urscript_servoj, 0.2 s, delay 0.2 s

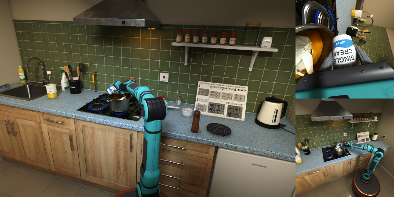R joints -55 -7 106 65 31 -9, 375 635 207, 8 93 -35, -41 35 84, 66. Base. Camera -687 -525 720, 75 56 -36, 60 -80 3
servoj([-0.9665, -0.1304, 1.8539, 1.1333, 0.5343, -0.1498])
rq_move(101)
set_base([0.000, 0.000, 0.0000])

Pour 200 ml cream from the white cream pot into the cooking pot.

servoj([-0.9412, -0.1279, 1.9000, 1.4274, 0.5696, -0.2971])
rq_move(110)
